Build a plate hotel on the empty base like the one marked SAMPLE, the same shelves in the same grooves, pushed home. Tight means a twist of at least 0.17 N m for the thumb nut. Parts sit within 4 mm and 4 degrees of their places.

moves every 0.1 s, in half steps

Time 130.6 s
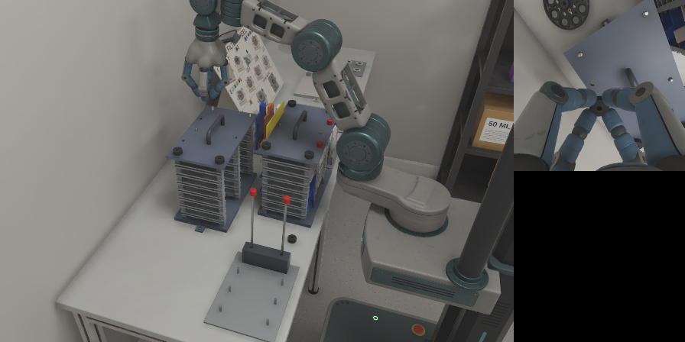C538 R469656544494600503491503400017t500482657i518500657m500518657r481500657e536609511

R508554584494510487500
R504562553497506493500m499479489r515501493
R502558523
R501534502500500500500t500511495i483501491m499481490r513501494
Rt500512494i481501490m499479488r515501492
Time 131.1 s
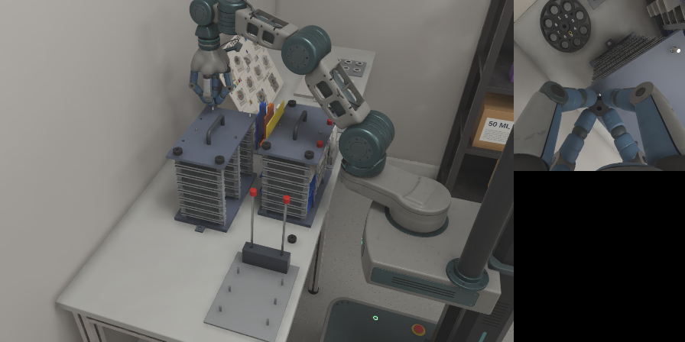C538 R471669556500600500486500401017t500482657i518500657m500518657r481500657e533616520

Ri481501490m499479488r515501492
R501498502i481501490m499479488r515501492
R503500501i481501491m499479489r515501493
R503504503i481501491m499479489r515501493
R504508505m498479489r515501493
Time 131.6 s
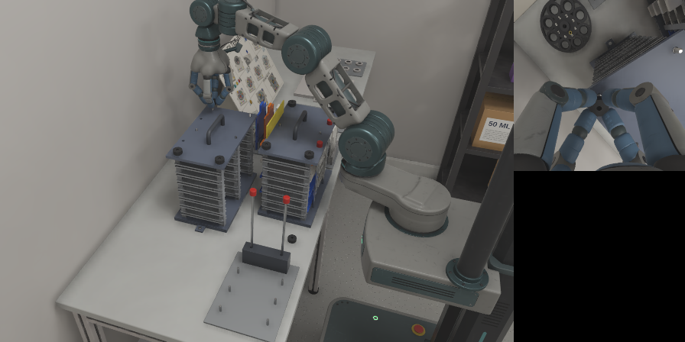C538 R471670556500600500486500401017t500482657i518500658m500518657r481500657e533615520

R504508505i481501490m498479489r515501493
R501510502i481501490m498479489r515501493
R500512500i481501490m498479489r515501493e507506510
R500512500i481501489m498479488r515501492e511512519
R500512500i481501490m498479489r515501493e509510516
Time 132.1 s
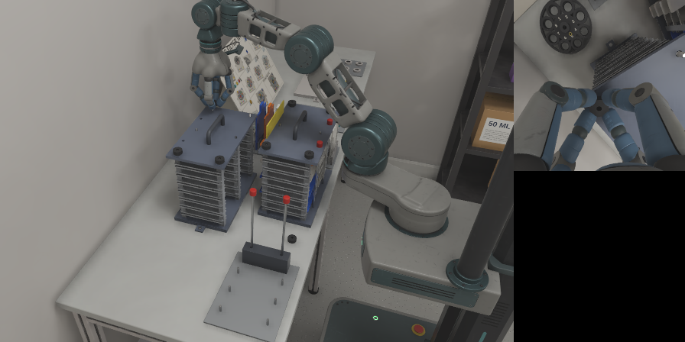C538 R472671557499600500486500401017t500482657i518500658m500518657r481500657e535617523

R498500501500500500500i482501490m498479488r515501492e498496495
Ri482501490m498479488r515501493e491492484
Ri482501490m498479488r515501493
R500502500i481501490m498479488r515501493
Ri481501490m498479488r515501493
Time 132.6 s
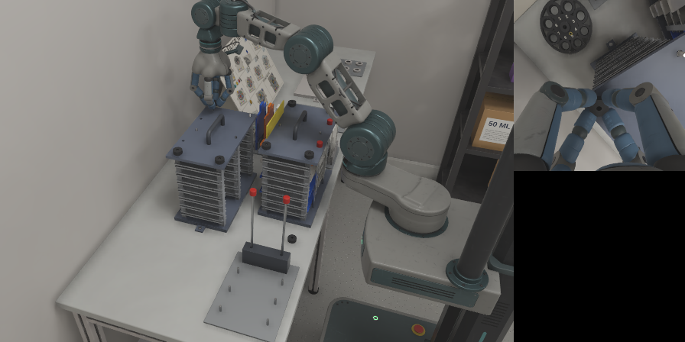C538 R472671557499600500486500401017t500482657i518500658m500518657r481500657e534616521

Ri482501490m498479488r515501492
R500500500i482501490m498479488r515501492
R500496500i482501490m498479488r515501493
R500490500i481501490m498479488r515501493
Ri481501490m498479488r514501493
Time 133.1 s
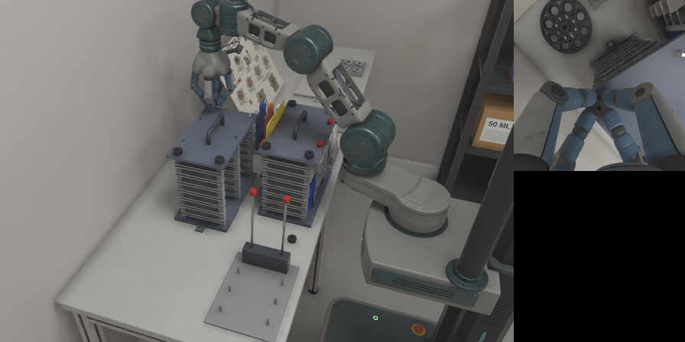C538 R472670557500600500486500401017t500482657i518500658m500518657r481500657e534616521

Ri481501490m497479488r515501493
Ri481501490m497479488r515501493
Ri482501490m497479488r515501493
Ri482501490m497479488r515501493
R499502498497500499500i482501490m497479488r515501493
R498506496i482501490m497479488r515501493
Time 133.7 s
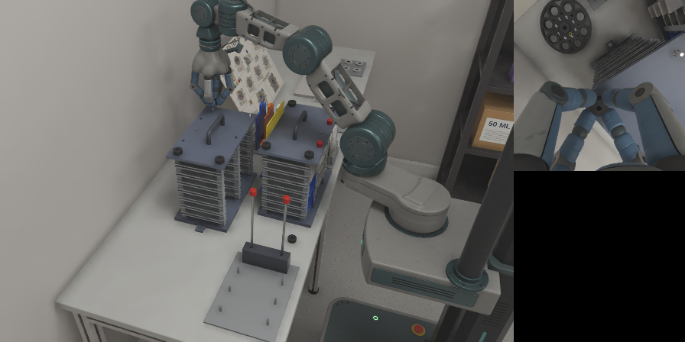C538 R472670557500600500486500401017t500482657i518500658m500518657r481500657e533616521

R498510495i482501491m497478488r515501493
R500510500i482501491m497478488r515501493
R501510502i482501491m497478488r515501493
R500510500i482501491m497478488r515501493e499508503
Ri482501490m497478487r515501492
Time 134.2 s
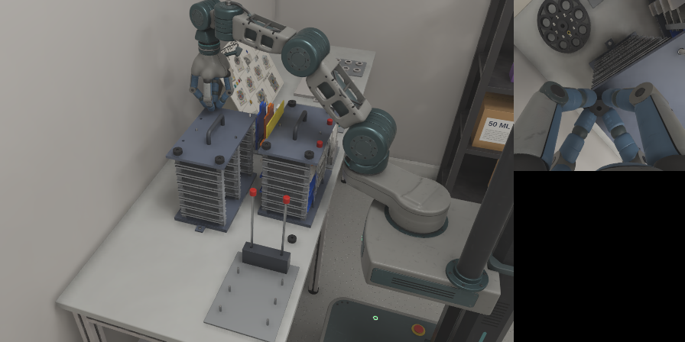C538 R471673556500600499486499401017t500482657i518500658m500518657r481500657e533617521

Ri482501490m497478487r515501492
Ri482501490m497478487r515501492
Ri482501491m497478488r515501493
Rt499512495i482501491m497478488r515501493
Rt499512495i482501491m497478488r515501493
Rt500506497i491501495m498489494r508501496
Rt500500499i500500499m500500499r500500499
Rt500498500i502500500m500502500r498500500
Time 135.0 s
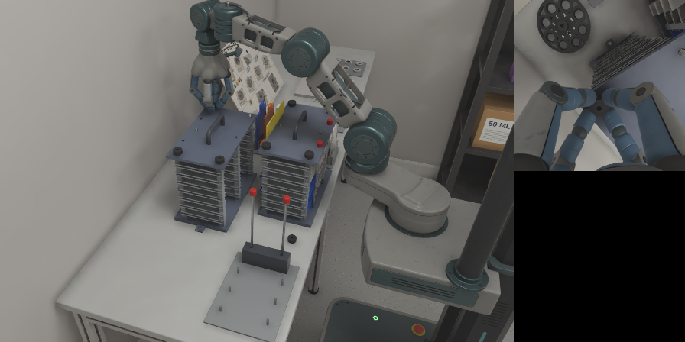C538 R471673556500600499486499401020t500481657i519500658m500520657r480500657e533618521

Rt500496500i504500500m500504500r496500500
Rt500494500i507500500m500506500r494500500
Ri507500500m500506500r494500500
Ri504500500m500504500r497500500
Rm500501500
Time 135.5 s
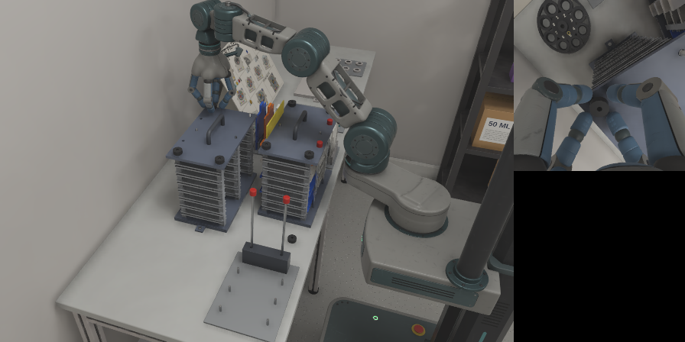C538 R471673557500600499486499401032t500475657i526500658m500526658r474500657e533618521

R499502498
R499504498502500499500
R506504493e510496498
R516500476e527494501
R524500490e525500507
